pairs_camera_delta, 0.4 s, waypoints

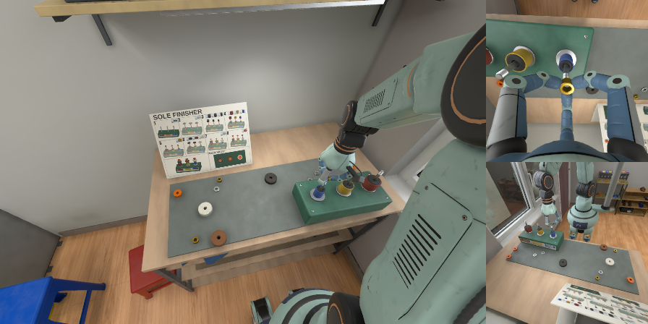R 286 56 644, 0 65 76, -96 -20 17, 17, tips 0 -17 132, 15 8 132, -13 7 132. Base. Camera 1534, 0 -65 -76

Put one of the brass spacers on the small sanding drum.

position x=+2 y=+12 z=+14 grip=-15 thumb thumb_x=+0 thumb_y=+5 thumb_z=-2 index index_x=-8 index_y=-5 index_z=-5 middle middle_x=+8 middle_y=-3 middle_z=-5
